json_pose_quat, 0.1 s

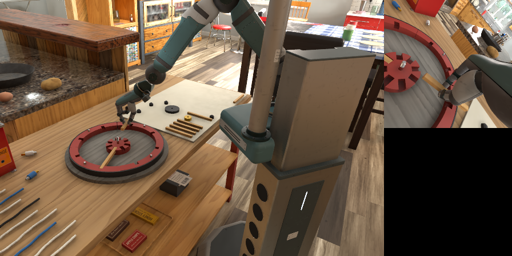R 342 501 80, 1 3 -100, 52 85 3, 0, tips 15 35 124, 16 56 126, 6 45 63. Base. Camera -662 643 617, 80 -34 -49, -37 -93 5
{"arm": {"position": [0.342, 0.501, 0.080], "rotation": [0.002, 0.270, 0.963, 0.016], "gripper": 0.000, "thumb": [0.015, 0.035, 0.124], "index": [0.016, 0.056, 0.126], "middle": [0.006, 0.045, 0.063]}, "base": [0.000, 0.000, 0.000]}

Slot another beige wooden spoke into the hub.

{"arm": {"position": [0.327, 0.510, 0.068], "rotation": [0.000, 0.258, 0.966, 0.016], "thumb": [0.017, 0.051, 0.118], "index": [0.019, 0.040, 0.120]}}
